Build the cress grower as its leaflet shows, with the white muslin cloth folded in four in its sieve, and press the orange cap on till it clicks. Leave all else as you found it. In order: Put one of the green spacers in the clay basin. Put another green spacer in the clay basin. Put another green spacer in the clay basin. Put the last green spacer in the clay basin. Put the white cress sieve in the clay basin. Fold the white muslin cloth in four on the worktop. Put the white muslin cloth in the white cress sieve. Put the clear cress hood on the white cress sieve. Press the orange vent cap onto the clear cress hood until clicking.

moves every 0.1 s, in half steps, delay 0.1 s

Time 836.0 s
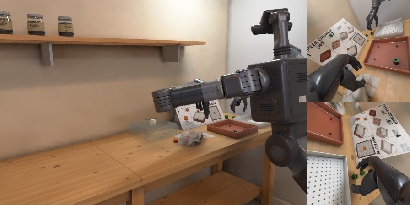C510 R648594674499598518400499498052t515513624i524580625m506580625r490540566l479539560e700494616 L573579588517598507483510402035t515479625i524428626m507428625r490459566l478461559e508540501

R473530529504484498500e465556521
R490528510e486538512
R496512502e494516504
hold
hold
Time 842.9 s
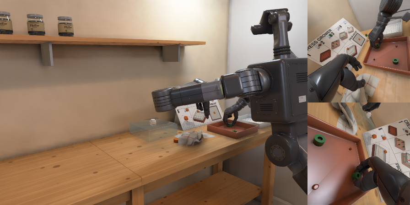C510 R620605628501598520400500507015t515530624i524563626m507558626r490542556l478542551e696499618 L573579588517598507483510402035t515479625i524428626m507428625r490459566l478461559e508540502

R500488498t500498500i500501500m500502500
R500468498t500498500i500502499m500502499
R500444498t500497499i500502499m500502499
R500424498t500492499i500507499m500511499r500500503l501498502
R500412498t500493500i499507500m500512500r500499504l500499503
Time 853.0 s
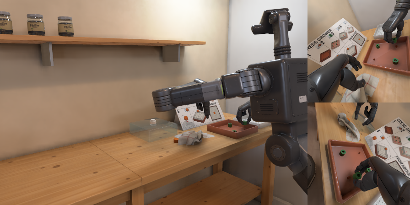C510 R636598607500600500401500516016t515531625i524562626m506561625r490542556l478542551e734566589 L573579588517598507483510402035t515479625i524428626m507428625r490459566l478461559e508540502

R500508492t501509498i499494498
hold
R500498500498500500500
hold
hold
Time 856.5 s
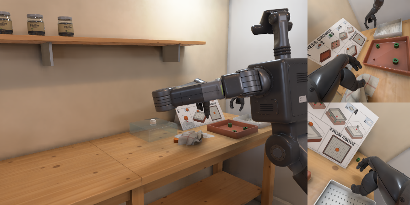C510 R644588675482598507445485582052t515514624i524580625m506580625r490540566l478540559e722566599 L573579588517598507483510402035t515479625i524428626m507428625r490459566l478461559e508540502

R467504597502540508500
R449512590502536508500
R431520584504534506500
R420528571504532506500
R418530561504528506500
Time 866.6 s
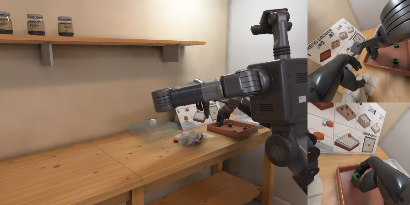C510 R598600612481598512507490599015t515526625i523558626m507555626r490543556l478542551e675594581 L573579588517598507483510402035t515479625i524428626m507428625r490459566l478461559e508540502

R502500500
hold
Rm499495498
hold
hold
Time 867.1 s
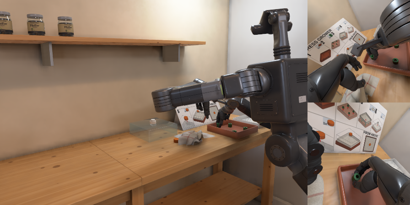C510 R598600612481598511507490599015t515526625i524557626m507554626r490543556l478542551e674594581 L573579588517598507483510402035t515479625i524428626m507428625r490459566l478461559e508540502

R504498500
hold
hold
hold
R504508500
R504518498
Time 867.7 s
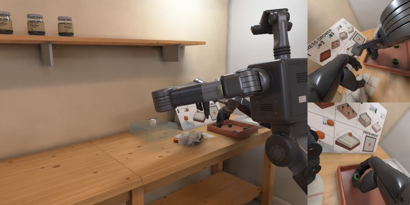C510 R598600612481598511507490599015t515526625i524557626m506554626r490543556l478542551e675594581 L573579588517598507483510402035t515479625i524428626m507428625r490459566l478461559e508540502

R504524498
R502522498
R502512500
hold
hold
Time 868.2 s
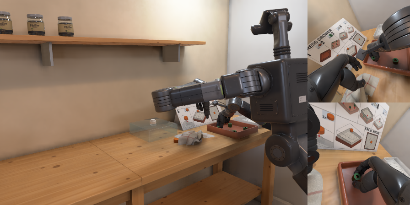C510 R599605612481598511507490599015t515526625i524558626m506554626r490543556l478542551e677596579 L573579588517598507483510402035t515479625i524428626m507428625r490459566l478461559e508540502

Rt501509499i499495499m500496499
R502494500t500503500i500498500m500499500
Rt500499500i500501500m500501500
R500488500
R502470500t500498499i500502499m500502499
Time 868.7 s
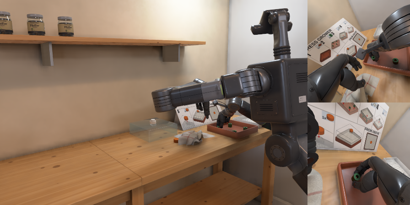C510 R599605612481598511507490599018t515524625i524558626m506555626r490543556l478542551e677596579 L573579588517598507483510402035t515479625i524428626m507428625r490459566l478461559e508540502

R506448504500498500500t500498500i500503500m500503500
R515434521498488496500t500495500i500507500m500507500r500499501l500499501e495476540
R527430539496478492500t500493500i500512500m500516500r500499502e510466556
R536428551496470490500t500496500r500498506l501498505
R538428553496468490500t500500499m500509500r500499504l501499504
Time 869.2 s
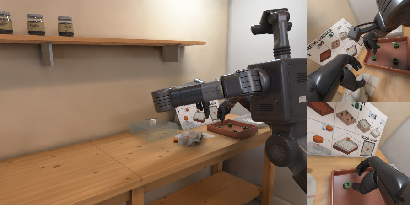C510 R602591617484598508496492600035t515518625i524568626m506567626r490542557l478541552e676591586 L573579588517598507483510402035t515479625i524428626m507428625r490459566l478461559e508540502

R534436547496472490500t500504500r501497504
R527452535496478492500r500499505l501499503
R515472519m500500499
R506488506l500499503
hold
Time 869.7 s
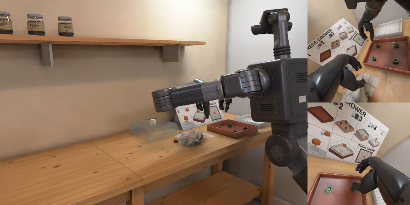C510 R609579626489599502477495597036t515521625i524572625m506572625r490540565l479539558e680583597 L573579588517598507483510402035t515479625i524428626m507428625r490459566l478461559e508540502

Rr500500501
Rl500501501
hold
hold
R500500498
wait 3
B500500496
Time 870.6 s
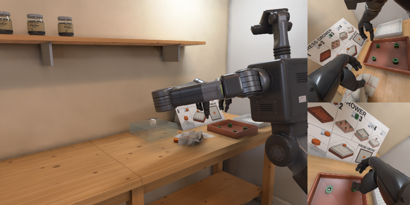C510 R609579626489599502477495597036t515521625i524572625m506572625r490540566l478539560e680583597 L573579588517598507483510402035t515479625i524428626m507428625r490459566l478461559e508540502

B500500484
B500500467
B500500452
B500500441
B500500433
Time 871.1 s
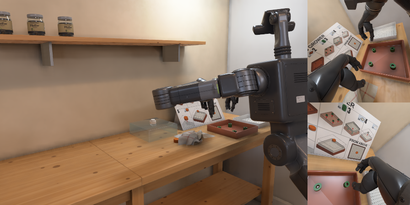C510 R622579629490599504488495599036t515521625i524572625m506572625r490540566l478539560e688583593 L583579595518598505473510404035t515479625i524428626m507428625r490459566l478461559e509540513

B500500432
B500500434
B500500444
B500500456
B500500471
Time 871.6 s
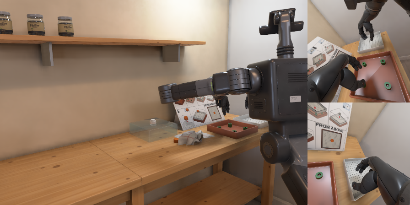C510 R653579630490599506511495599036t515521625i524572625m506572625r490540566l478539560e708583580 L606579606518598501451510413035t515479625i524428626m507428625r490459566l478461559e516540544

hold
hold
B500500500
E509501
E532503
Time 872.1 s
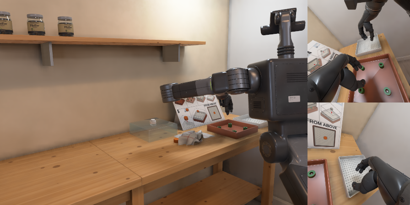C510 R657579630491599506515495599036t515521625i524572625m506572625r490540566l478539560e713583576 L610579607518598501448510415035t515479625i524428626m507428625r490459566l478461559e518540551

E565507
E599511
E623513
E636515
E633514
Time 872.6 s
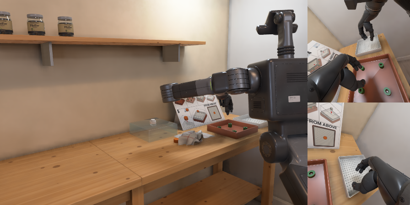C510 R657579630491599506515495599036t515521625i524572625m506572625r490540566l478539560e713583576 L610579607518598501448510415035t515479625i524428626m507428625r490459566l478461559e518540551

E616512
E586509
E550505
hold
hold
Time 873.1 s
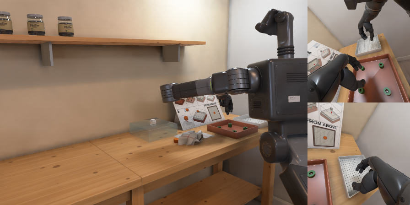C510 R657579630491599506515495599036t515521625i524572625m506572625r490540566l478539560e713583576 L610579607518598501448510415035t515479625i524428626m507428625r490459566l478461559e518540551

hold
hold
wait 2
R517502504497490498500t500502500i500499500 L511502515500490500500t500497499i500502499
R532508510493482495500t500506499i500497500m500498500r500500499l501500499 L520506534503478500500t500498500i500501500m500501500
R549516517489474495500t500502500i500499500r500501500l501500500 L530510548503470500500i500501500
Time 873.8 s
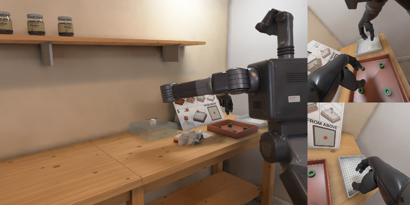C510 R658579630491599505513496599035t515522625i524572625m506572625r490540566l478539560e714583576 L611579608518598501450510414035t515478625i524429625m507428625r490459566l478461559e519541552

R552518519487470494500 L533512555503466500500
R555518519486468492500 L533514557504462498500
R555516519487466494500t500499500 L533514557506462499500
R555516519487468494500 L531512556506462499500
R555516519489468492500 L533514557504462501500
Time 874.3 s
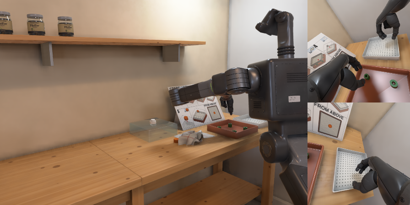C510 R671584635498600493486507599032t515524625i524571625m506570625r490541566l479539560e726580574 L619583623518598509478513403032t515477625i524430625m507429625r490459566l478461559e532548563

R552518519487468491500 L533514557504462501500e571516545
R552518520487466491500 L535514558506462499500e575512543
R552518519487466494500 L532512559506462499500
R553518518487468494500 L533514557504462498500
R551516518489470492500 L533512557504462498500
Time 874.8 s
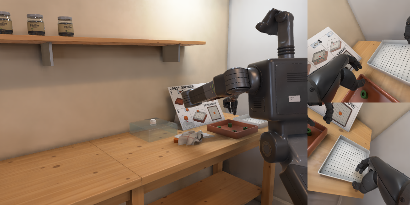C510 R686590639509598481459520589032t515523624i524571625m506570625r490541566l479539560e735574573 L627587638514597518511516402032t515477625i524430625m507429625r490459566l478461559e550552574

R545516517490472493500 L531512556506462499500
R530524509493480495500 L530512558504462501500
R515528503497490498500 L530514558503464500500
R503520500 L531512556504464498500e596484523
L528514551506466499500e590468521
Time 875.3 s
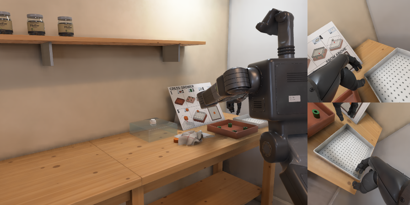C510 R696596643517596476443529577032t515523624i524571625m506570625r490541566l479539560e738570574 L636591654508597524543518412032t515477625i524430625m507429625r490459566l478461559e573554581

L519520535504476501500e567468515
L507526517503488500500e540482506
L499518504e516494501
L498506499e506498502
hold
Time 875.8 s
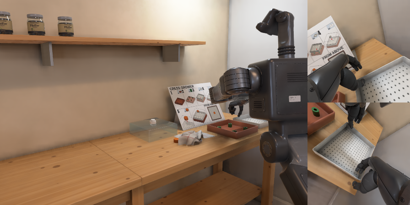C510 R696597643517596476443529577032t515523624i524571625m506570625r490541566l479539560e738571574 L640596662504596527558520421032t515477625i524430625m507429625r490459566l478461559e587549583

R500498497
hold
hold
hold
R497496498 L496496499
hold
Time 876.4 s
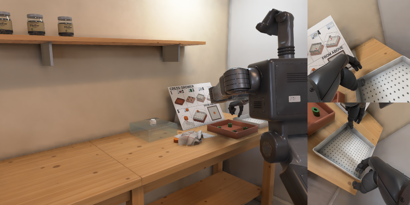C510 R696597643517596476443529577032t515523624i524571625m506570625r490541566l479539560e738571574 L641597662505596528558520421032t515477625i524430625m507429625r490459566l478461559e587549584

L498496499
hold
hold
R500508497t500505500i500495500m500496500 L498508496t500494500i500505500m500505500
R500518497 L498518496
R498526496t500505500i500495500m500496500 L498526496t500494500i500505500m500505500
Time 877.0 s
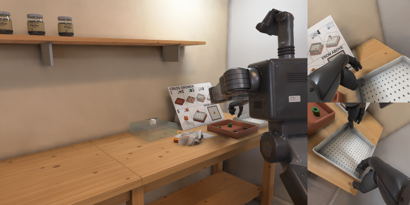C510 R696598643517596476443529577028t515526624i524568626m506568625r490541566l479539560e738571574 L640598662505596528558520421027t515474625i524432625m507432625r490459566l478461559e587549584

R498526499t500504500i500494500m500496500 L500526497t500495500i500505500m500505500
R498524499t500504500i500495500m500496500 L500526497t500495500i500505500m500505500
R498520499t500504500i500494500m500496500 L498520499t500495500i500505500m500505500
R498512499t500504500i500494500m500496500 L500510497t500495500i500506500m500505500
Rt500504500i500494500m500496500 L498502496t500494500i500506500m500505500
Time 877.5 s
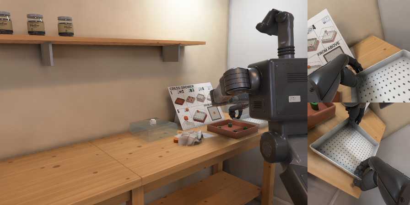C510 R696604643517596476443529577014t515532624i524560626m506562625r490541566l479539560e738573572 L640604662504596528558520421011t515466625i524440626m507439625r490459566l478461559e588553582

Rt500504500i500494500m500496500 Lt500494500i500506500m500505500
Rt500505500i500494500m500495500 Lt500494500i500506500m500505500
Rt500505500i500495499m500495500 Lt500500499i500505499m500505500
Rt500501500i500497499m500495500 L498498499t500496499i499503499m500501500
Rt500500499i499498499m500495500 Lt500490496i498505498m499502498r500500499
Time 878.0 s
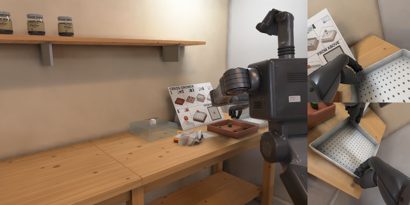C510 R696605643517596476443529577002t515537625i525553626m506555625r490541566l479539560e738574572 L640604662504596528558520421001t515462625i525447626m507446626r490459566l478461559e588553582

R500494497t500505498i499497499m500499499 L500494497t501482494i498506497m499504497r500500497l501500497
R500474497t500512496i498494498m499498498r500500498l500500498 L498476499t502479492i498509496m499507496
R500454497t501518494i498491497m499495497r500500497 L497454498t502481493r500500497
R498440496t501518494i497490496m499493497l501500497 L497440498r500500497l501499498
R491442491i497489496r500500497 L493442493i497510496l501499498e486470510
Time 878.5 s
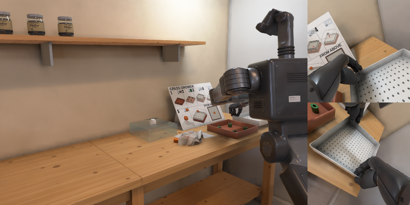C510 R696599643517596476444529577000t515539624i525553626m506553625r490541564l479539558e738572573 L640599662505596527558520421000t515459624i524446626m506446625r491459563l479461556e587551583

R477452481r500500497l501500498 L477450481r499500497l500500498
R459466464l500500498 L458466463r499500497l500500498
R441482449r500500497l500500498 L441482449
R432492440498500499500 L432492440r500499497l500499498
R429498438r500501497l500501498 L429498438e414508479
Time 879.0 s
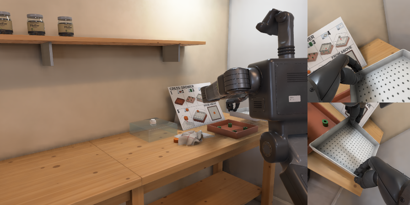C510 R686591635517596477444529577000t515538624i524552626m506553625r490540560l479540554e736571575 L631590654505596528558520421000t515459624i523446626m506446625r490460559l479460553e576548583

R430496436e489504505 L429498438e417504476
R430496436e491498509 L430498436r500499499l500499499e419504473
R430498436m500495497r500501498l500501498e492492514 L428500435e421506467
R429498438e489488519 L427500437e423504463
R429496438e486484524 L427500437r500499499e424502459
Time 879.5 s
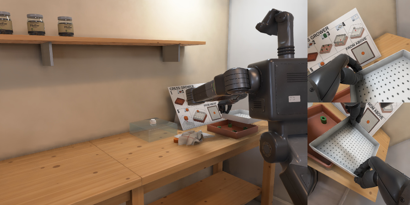C510 R668591619517596476444529577000t515538624i524552626m506552625r490542557l478541552e733573575 L613590639505596528558520421000t515459624i523446626m506446625r490458557l478458551e554550577

R429498438r499501499e481482528 L427498437e426500456
R429498438e474482530 L429498438e428498450
R433498439e465486529 L432498437e432496447
R436498441e459490530 L435500440e436494445
R449506454e468490524 L449506454e452496454
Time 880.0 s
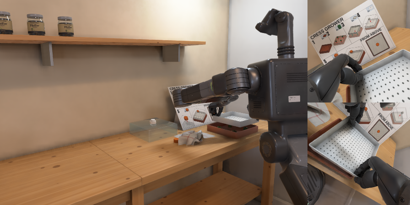C510 R650591604517596476444529577000t515539624i524552626m506552624r490542556l478541551e728569583 L595590623505596528558520421000t515459624i523446626m506446625r490457556l478458551e534550565

R466510469e478496514 L466512469e470500467
R486508485 L484510484
hold
R501500498
hold
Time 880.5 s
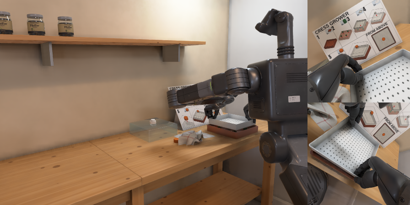C510 R644593599517596476444529577000t515539624i524552626m506552624r490542556l478541551e723568586 L589593618505596528558520421000t515459624i523446626m506446625r490457556l478458551e527549557

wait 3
R503498500 L503498500
hold
R503498500 Lt501483493
Ri497489495m500496498
L501496498
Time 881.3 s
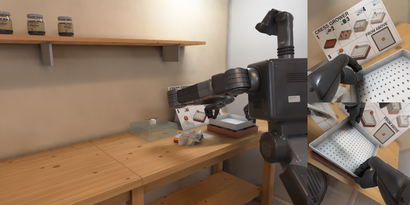C510 R644593599517596476444529577000t515539624i524552626m506552624r490542556l478541551e723568585 L589593618505596527558520421000t515459624i523446626m506446625r490457556l478458551e527550558

hold
R501502498 L503502500
R506512499500498500500 L504510498
R506520499 L504518498
R503522500 L504522498500498500500
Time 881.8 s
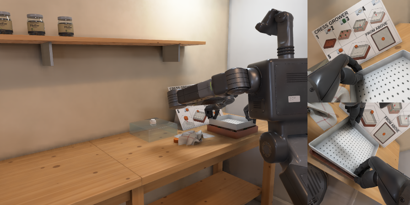C510 R645594599517596476443530577000t515538624i525552626m506553624r490542556l478541551e724569585 L589594618505596527558520421000t515459624i523446626m506446625r490457556l478458551e527550558

R501518498 L501518498
L500510497
hold
hold
R501500498t501509497i498494498m500498499 L501502498t501491497i499505498m500503498
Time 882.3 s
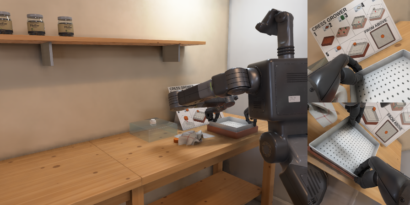C510 R645598599517596476443529577000t515538624i525552626m506553624r490542556l478541551e725570583 L590597618505596528559520421000t515459624i523446626m506446625r490457556l478458551e528552557

R501502498t500499500i500499500m500499500 Lt500501500i500501500m500501500
R501500498i500501500m500501500 Li500499500m500499500
R500498500t500499500i500502500m500502500 L501500498t500501500i500498500m500498500
R500496500t500499500i500503500m500503500 L500498500t500501500i500497500m500497501
R500490500t500498500i500503500m500504500 L500492500t500502500i500497500m500496501
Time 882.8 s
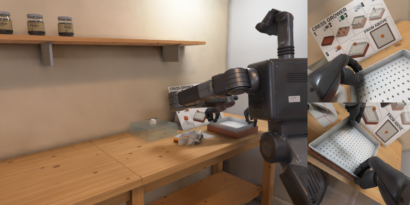C510 R645598599518596476443530577003t515536625i525554626m506554624r490542556l478541551e725570583 L590598618504596527559520421002t515462625i523444626m506445624r490457556l478458551e528552558

R500470497t500492499i500510499m500509500r500500503l500500502 L498472499t500509499i500492500m500489501r500500503l501502502
R500450497i500511500m500509501r500499504l500499503 L500450497t500509500i500492500m500489501r500501504l501502503e495474507
R500442497t500495500i499508500m500507501r501497504l501498506e493464527 L501440498m500494500r500502507l501502506e496468509
R501446498r500499505e498454530 L501446498
R503466500l500500503e501466523 L501466498r500500503l500501503
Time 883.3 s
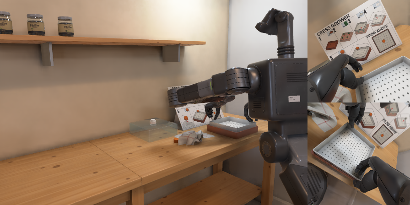C510 R645589599517596476443529577021t515528624i525565626m507564625r490540560l478540556e723566587 L589588618505596528559520422021t514471625i523435626m506434625r490459562l479461556e527548559

Rm500501500r500500504l500500502 Lr500500502l500500502
Rr500500502l500500502 Lr500500502l500500502
Rr500500502
Lr500500502
Rr500500501 Lt500501500i500498500m500501500
Lt500510501i499488502m499507496
Lt500524502i497474502m499521476
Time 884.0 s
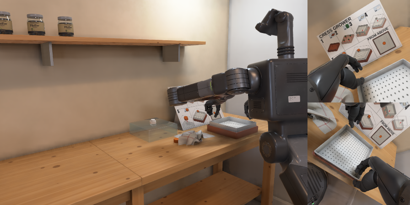C510 R645586599518596476443530577022t515528625i524565626m507565625r490541565l478540559e724562589 L589585618504596527559520421022t515472625i523435626m506435625r490459566l479461559e527547560

Lt501534499i496467499m500522459
Lt501531497i493472496m501512461
Lm501501475
Lm500499489
Lm500500495r500501500
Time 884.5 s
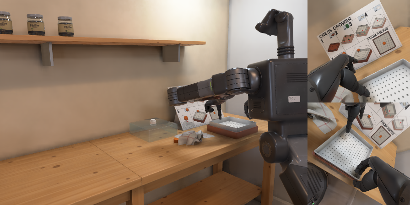C510 R645586599518596476443530577022t515528625i524565626m507565625r490540566l478540559e724562589 L589586618504596527559520421069t515510624i517396625m506457579r490459566l479461559e527547560

hold
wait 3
Ri500501500
Rt499494501i499509502m499495497
Rt499481502i497522502m498483482
Rt500469500i494532499m499478464
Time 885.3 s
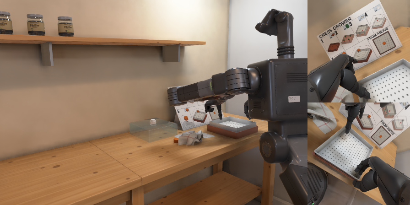C510 R645586599518596476443530577026t515525625i524570627m506562623r490540566l478540559e724562589 L589586618504596527559520421071t515512623i516396624m506457575r490460566l479461559e527547560

Rt500468498i494530497m501485458
Rt501477496i494519496m501496469
Rt500488497
Rm500500495
Ri499501500
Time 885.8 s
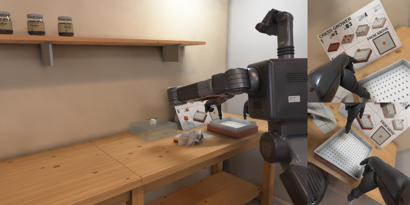C510 R645586599518596476443530577071t515489623i516605624m506544576r490540566l478540559e724562589 L589586618504596527559520421071t515512623i516396624m506457575r490460566l479461559e527547560

hold
hold
hold
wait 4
Rt500506502i500499501 L491500491500512503500t500494501i500502500
Rt500513502i500493502 L480500486501524506500t499488501i499507501
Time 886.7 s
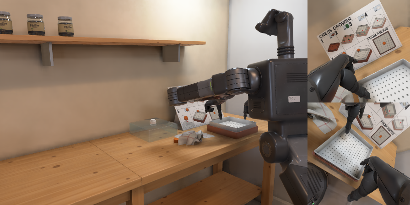C510 R645586599518596476443530577072t515488623i515606624m506543575r490540566l478540559e724562589 L589586618504596527559520421071t515512623i516396624m506457575r490460566l479461559e527547560

R500498497t500516501i500489501 L471502482501532508500t499484501i499512501
R497498498i500488501 L468502480500536510500t500487500i500508499
R485500497502498501500t500509499i500492499 L466502479500538510500t500487500
R471500497503496502500t500510500i500491500 L466502479500538510500t500486500i500506499
R456502493505494503500t500514500i500489500 L466502479500538510500t500486500i500511500
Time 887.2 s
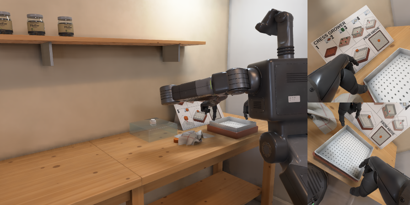C510 R644586599517596477443529577047t515505624i515591626m506543575r490540566l478540559e723562590 L583587614505596526534523409045t515493624i515410625m506457575r490460566l479461559e516542546

R447504492504492505500t500513500i500488500 L468502480500538507500t500490500i500513500e463466428
R440502492505492506500i500490500 L468502480500538507500t500498500i500512500e467464428
R437502492505492506500t500501500i500495500 L468502480500538510500t500499500i500505500
R435502491507492507500t500501500i500495500 L467504477500540510500t500499500i500504500
R438500491507490507500i500496499m500500499 L468502480501540508500t500502500i500501500
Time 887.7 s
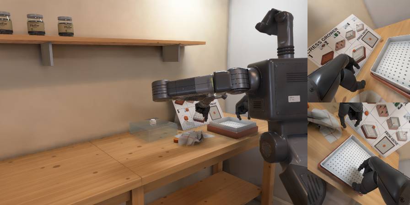C510 R630587598515597481437524574024t515520624i515576626m506543575r490540566l478540559e711564592 L574588609505597525499525403025t515481624i515425625m506457574r490460566l479461559e507534528

R440498492507490507500t501507499i501491499m500500498r500500499l501500499 L466502479500538510500t500496499i500506499m500500499r500500499
R439498494505492506500t500501500i500498500m500501500r500500501l501499500 L469502478500538510500t500498500i499502500m500499500r500499500
R437498492505492506500t500506499i500493499m500501499r500500499l500500499 L469504478499540509500t500495500i500504500
R438498491505492506500t500498500i499503500m500500501r500500501l500500501 L468504480499540509500t501490499i501509499m500500497r500500498l500500498
R438498491507492507500 L468502480500538510500t500501500i500499500m500500501r499500500l500500501
